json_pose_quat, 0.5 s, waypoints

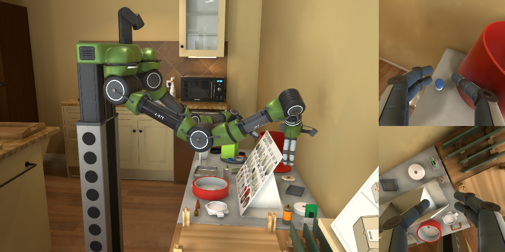R 743 -301 266, 1 1 -100, -34 -94 -1, 46, tips 0 -32 145, 12 31 146, -12 31 146. L 735 623 97, 72 26 -64, 34 -94 0, 36, tips 0 27 146, 12 -26 147, -12 -26 147. Base. Camera 485 -1459 656, -10 97 -23, 99 11 1
{"right": {"position": [0.743, -0.301, 0.266], "rotation": [0.005, -0.985, 0.172, -0.003], "gripper": 0.046, "thumb": [0.000, -0.032, 0.145], "index": [0.012, 0.031, 0.146], "middle": [-0.012, 0.031, 0.146]}, "left": {"position": [0.735, 0.623, 0.097], "rotation": [0.072, -0.892, -0.155, -0.419], "gripper": 0.036, "thumb": [0.000, 0.027, 0.146], "index": [0.012, -0.026, 0.147], "middle": [-0.012, -0.026, 0.147]}, "base": [0.000, 0.000, 0.000]}

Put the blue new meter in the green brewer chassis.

{"right": {"position": [0.745, -0.303, 0.260], "rotation": [0.003, -0.985, 0.171, -0.002], "gripper": 0.047, "thumb": [0.000, -0.033, 0.146], "index": [0.012, 0.031, 0.147], "middle": [-0.012, 0.031, 0.147]}, "left": {"position": [0.733, 0.624, 0.042], "rotation": [0.074, -0.894, -0.157, -0.414]}}
